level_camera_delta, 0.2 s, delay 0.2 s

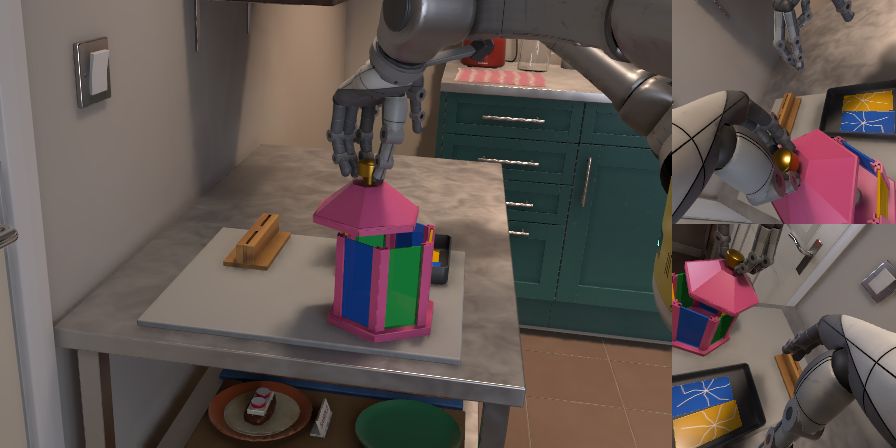R 94 262 1141, 0 100 0, -83 0 -56, 104, tips 9 -10 133, 26 112 135, 7 113 135, -11 43 71. L 55 261 919, 0 100 0, 50 0 -87, 22, tips 16 -33 134, 25 -70 135, 6 -71 135, -11 -66 131. Base. Camera 477, 1 34 94, 100 -4 0

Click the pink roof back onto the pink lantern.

R500500500500500500500t500500499i500501500m500500500r500500500 L526502501500499499486t502476491i498515495m500509497 B500500500
